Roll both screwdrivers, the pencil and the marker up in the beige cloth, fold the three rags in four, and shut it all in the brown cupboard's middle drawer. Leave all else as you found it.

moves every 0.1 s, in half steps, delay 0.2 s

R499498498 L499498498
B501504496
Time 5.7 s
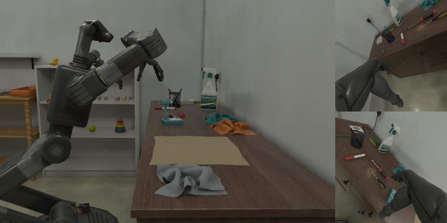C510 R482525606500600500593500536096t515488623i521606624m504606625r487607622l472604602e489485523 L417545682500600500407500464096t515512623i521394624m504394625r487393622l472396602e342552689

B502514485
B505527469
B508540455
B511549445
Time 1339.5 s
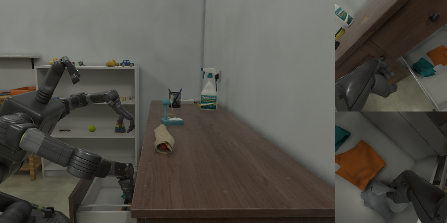C510 R460681543457590499590543502000t515538625i522552626m504553626r487547622l472549609e432591476 L443606647490599499401490498022t515472624i521434625m504434625r488434622l472433610e360567693

R508504500500500494500
R510504499500500494500
R510502499500500492500
R510502497502500491500
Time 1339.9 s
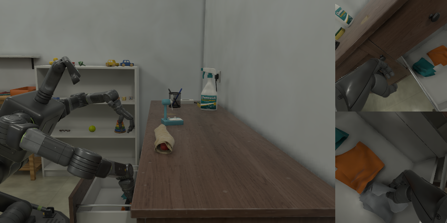C510 R462682544460592499592540503000t515538625i522552626m504553626r487547622l472549609e432591477 L443606647490599499401490498022t515472624i521434625m504434625r488434622l472433610e360567693

R510502497502500493500
R510504497500500494500
R510504499500500494500
R508504500500500494500
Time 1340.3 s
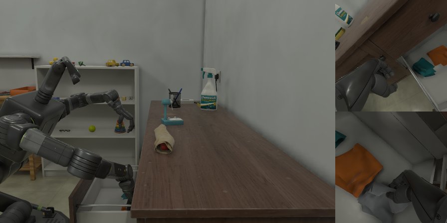C510 R464683543465594499594535503000t515538625i522552626m504553626r487547622l472549609e432592476 L443606647490599499401490498022t515472624i521434625m504434625r488434622l472433610e360567693

R508502498500500494500
R510502499500500492500
R510502499500500492500
R510502499500500494500
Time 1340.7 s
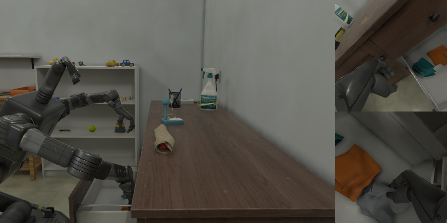C510 R466684543469595499595531503000t515538625i522552626m504553626r487547622l472549609e432593477 L443606647490599499401490498022t515472624i521434625m504434625r488434622l472433610e360567693

R510502497500500494500
R510502499502500493500
R510502499502500493500
R510502499500502494500
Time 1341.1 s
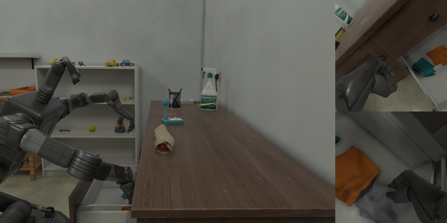C510 R468685543473596499596527503000t515538625i522552626m504553626r487547622l472549609e432594477 L443606647490599499401490498022t515472624i521434625m504434625r488434622l472433610e360567693

R510502499500502494500
R510502499500500494500
R510502497
R510502499501500496500
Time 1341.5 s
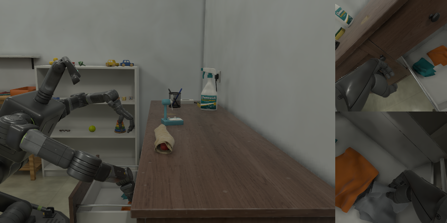C510 R471686543477597500597523502000t515539625i522552626m504553626r487547622l472549609e432595477 L443606647490599499401490498022t515472624i521434625m504434625r488434622l472433610e360567693

R510500499501500496500
R508500500501500496500
R504498499499500496500
R502498499e502496508
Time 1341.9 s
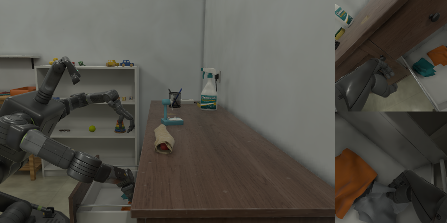C510 R473686543480598500598520503000t515539625i522552626m504553626r487547622l472549609e431595478 L443606647490599499401490498022t515472624i521434625m504434625r488434622l472433610e360567693

hold
hold
hold
hold
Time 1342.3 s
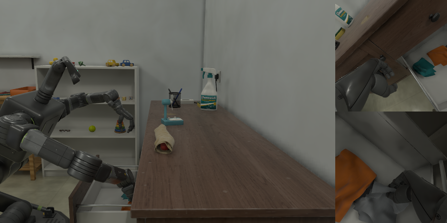C510 R474686543481598500598519503000t515539625i522552626m504553626r487547622l472549609e432595479 L443606647490599499401490498022t515472624i521434625m504434625r488434622l472433610e360567693

hold
Rt502523491i498487495m500493497r500501500
Rt501513495i499496498m500499498r500506500l499506501
Rt500498498i499508500m500508499r499517502l499514501
Rt500490499i499512499m500512499r500517500l500514500
Rt500488500i500514499m500512500r501513500l501513500
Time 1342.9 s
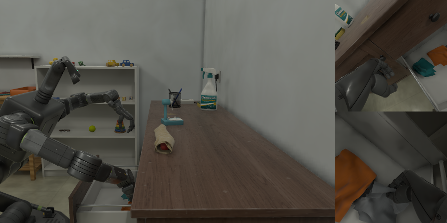C510 R474686543481598499598519503000t515539625i521553626m504554626r487550622l472552610e432595479 L443606647490599499401490498022t515472624i521434625m504434625r488434622l472433610e360567693

Ri500508499m500507500r501505498l501507499
Rt500496500i500503500m500502500
Rt500499500
Rl500501500
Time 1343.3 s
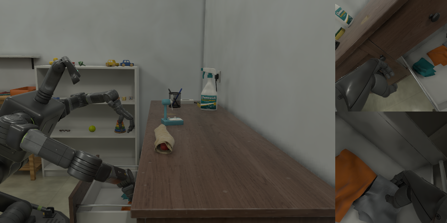C510 R474686543481598499598519503023t515528624i521566625m504566625r488566622l473567609e432595479 L443606647490599499401490498022t515472624i521434625m504434625r488434622l472433610e360567693

Ri500499500
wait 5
R500498500
R502498499501500498500
R506498500501500496500
R508498500500500494500
R510498499500500494500
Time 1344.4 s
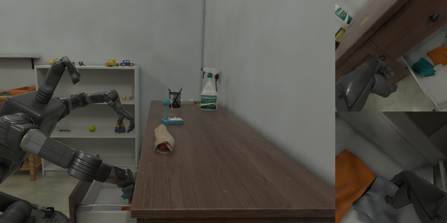C510 R475686543483598500598517503023t515528624i521565625m504566625r488566621l472568609e432595479 L443606647490599499401490498022t515472624i521434625m504434625r488434622l472433610e360567693

R510496499500500494500
R510496499500500492500
R511496501502500491500
R511498501502500491500
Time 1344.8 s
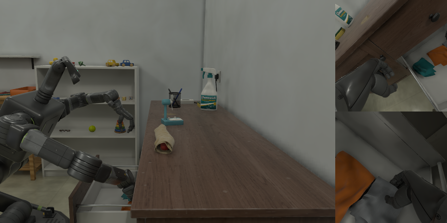C510 R477686543487599499599513503023t515528624i521565625m504566625r488566621l472568609e432595479 L443606647490599499401490498022t515472624i521434625m504434625r488434622l472433610e360567693

R510498499500500494500
R510498499500500494500
R510498499500500492500
R511498501500500492500
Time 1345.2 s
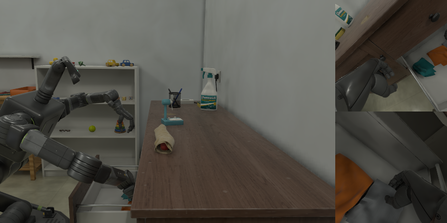C510 R479686544491600500600509503023t515528624i521565625m504566625r488566621l472568609e431596479 L443606647490599499401490498022t515472624i521434625m504434625r488434622l472433610e360567693

R509498502500500492500
R508496500500500494500
R508496498500500494500
R506496498
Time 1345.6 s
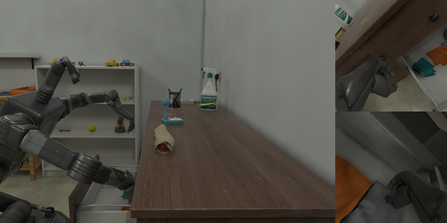C510 R482686544497600500600503503023t515528624i521565625m504566625r488566621l472568609e431597480 L443606647490599499401490498022t515472624i521434625m504434625r488434622l472433610e360567693

R504498499501500498500
hold
hold
hold
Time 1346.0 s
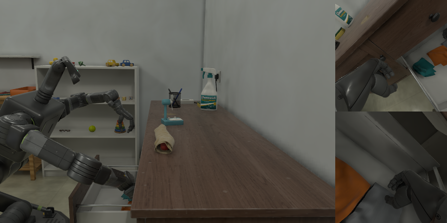C510 R483686544498600500600502503023t515528624i521565625m504566625r488566621l472568609e431598480 L443606647490599499401490498022t515472624i521434625m504434625r488434622l472433610e360567693

R498492499
R496486499
R494476500499500498500e505484496
R487468499e506480492
R481464499499500498500e505480488
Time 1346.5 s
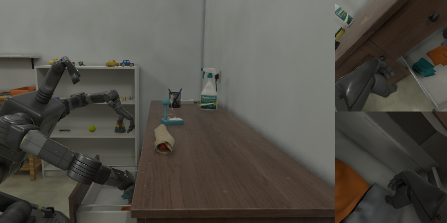C510 R482684544499600500600501503023t515528624i521565625m504566625r488566621l472568609e431596479 L443606647490599499401490498022t515472624i521434625m504434625r488434622l472433610e360567693

R475462501
R469466501
R463468500501500502500
R457474502501500504500
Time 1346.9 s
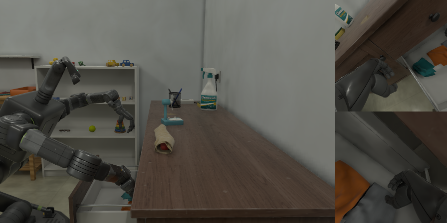C510 R478678544500600500600500503023t515528624i521565625m504566625r488566621l472568609e432592476 L443606647490599499401490498022t515472624i521434625m504434625r488434622l472433610e360567693

R454476501500500506500
R453478503e500488494
R455478503499500504500e500486494
R455476503499500504500e500488494
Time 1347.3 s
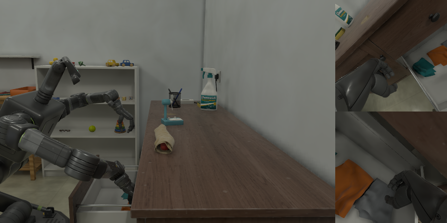C510 R469673544497600500600503503023t515528624i521565625m504566625r488566621l472568609e431591473 L443606647490599499401490498022t515472624i521434625m504434625r488434622l472433610e360567693

R456476500500500506500e500492492
R457472502e502490493
R462468505501500504500e503488495
R467462507501500504500e504484499
